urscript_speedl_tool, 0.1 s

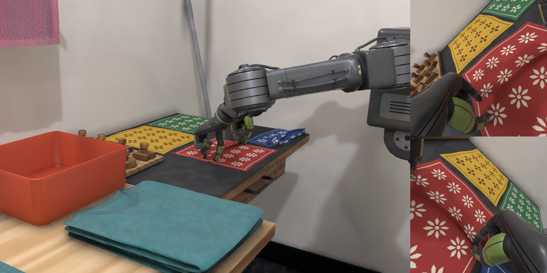R 135 427 1465, 0 100 -2, -91 1 40, 0, tips 15 36 124, 17 51 123, 7 45 63, -10 43 56, -22 42 51. L 26 425 1290, 1 100 1, 79 0 -61, 15, tips 15 -26 124, 15 -67 126, 7 -44 75, -10 -40 66, -21 -39 60. Base. Camera 1201, 1 27 96, 100 -2 0

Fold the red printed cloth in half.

speedl(in_tool([-0.002, 0.003, 0.002, 0.00, 0.00, 0.00]), a=5) # right
rq_move(255) # right
set_thumb([0.000, 0.000, 0.000]) # right
set_index([0.000, 0.000, 0.000]) # right
set_middle([0.000, 0.000, 0.000]) # right
set_ring([0.000, 0.000, 0.000]) # right
set_little([0.000, 0.000, 0.000]) # right
speedl(in_tool([0.000, 0.000, 0.000, 0.00, 0.00, 0.00]), a=5) # left
rq_move(226) # left
set_thumb([0.000, 0.000, 0.000]) # left
set_index([0.000, 0.000, 0.000]) # left
set_middle([0.000, 0.000, 0.000]) # left
set_ring([0.000, 0.000, 0.000]) # left
set_little([0.000, 0.000, 0.000]) # left
set_base([0.000, 0.000, 0.00])
